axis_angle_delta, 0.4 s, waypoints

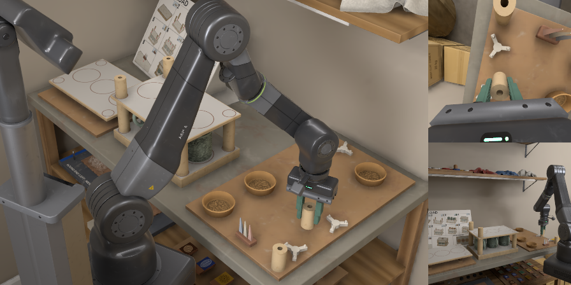R 385 -318 73, 0 0 -100, -2 100 0, 33. Base. Camera -771 -671 1142, 72 38 -58, 47 -88 1

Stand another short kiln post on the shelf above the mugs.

position: 7.2 11.4 5.7; rotation: 0.07 -0.05 1.00 3.0; gripper: 0.0
base: 0.0 0.0 0.0
